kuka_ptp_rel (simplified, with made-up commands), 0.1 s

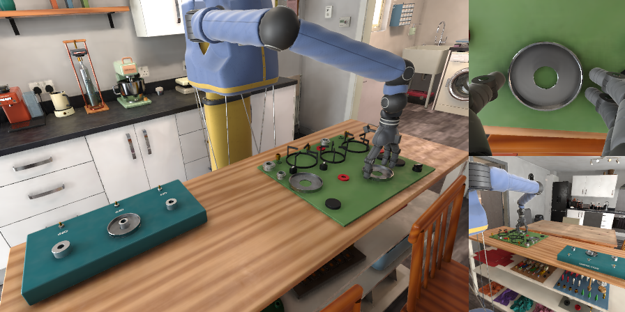R joints 90 6 -113 73 -68 6 69, 844 78 37, -1 -1 -100, 1 100 -1, 116, tips 0 -70 177, 15 68 178, -15 68 178. Torso joints 825. Base. Camera 1282 -838 584, -76 46 -47, 55 83 -7

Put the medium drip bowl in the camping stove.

PTP_REL {A1 -0.19, A2 -0.03, A3 -0.06, A4 -0.15, A5 0.11, A6 -0.10, A7 -0.10}
GRIP(116.8)
